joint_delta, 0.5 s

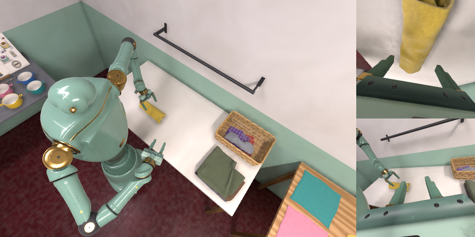R joints 61 40 -77 114 -70 27 -63, 383 48 344, 0 98 -21, 100 0 1, 48. L joints 70 107 -147 121 -59 -18 -57, 131 437 83, 47 -16 -87, 33 94 0, 108. Torso joints 425. Base. Camera 567 -304 1288, -13 50 -86, 94 34 6

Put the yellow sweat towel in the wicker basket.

R496499501498501501495500 L464434494478491428581500 T502 B500500500
